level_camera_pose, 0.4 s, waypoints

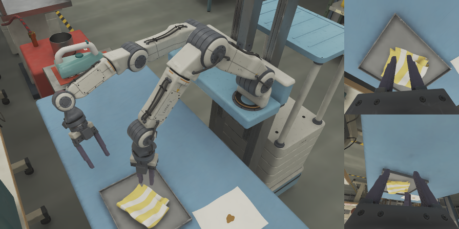R -261 836 623, 38 87 -32, 64 0 77, 60. L -84 841 536, -1 100 0, 98 1 -20, 26. Camera 1745, 0 70 71, 100 0 0
R435709406538587468564500577060 L479710384499600500598501480026

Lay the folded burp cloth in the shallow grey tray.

R435709406539587468564500577060 L475718388500600500599500483026
